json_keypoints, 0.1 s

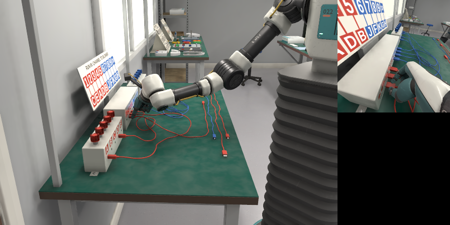R 455 -599 50, 31 -39 -87, -76 -65 2, 3, tips 13 34 123, 16 58 125, 7 45 63, -10 43 56, -22 42 51. Base. Camera 1131 412 507, -61 -71 -35, -75 66 -1
{"arm": {"points": [417.3, -552.0, 154.5, 463.3, -591.3, 50.2, 446.0, -605.8, 50.6], "thumb": [13.4, 34.2, 123.4], "index": [15.7, 58.3, 125.4], "middle": [6.5, 45.2, 63.0], "ring": [-10.2, 43.0, 56.0], "little": [-21.9, 41.7, 50.8]}, "base": [0.0, 0.0, 0.000]}

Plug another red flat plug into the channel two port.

{"arm": {"points": [425.3, -554.5, 154.8, 469.8, -596.1, 51.0, 454.1, -608.5, 51.1], "thumb": [20.1, 62.3, 111.3], "index": [22.7, 27.0, 109.4], "middle": [6.4, 44.8, 63.1], "ring": [-10.2, 43.0, 55.3], "little": [-21.5, 41.5, 51.0]}, "base": [-0.1, 0.0, 0.000]}
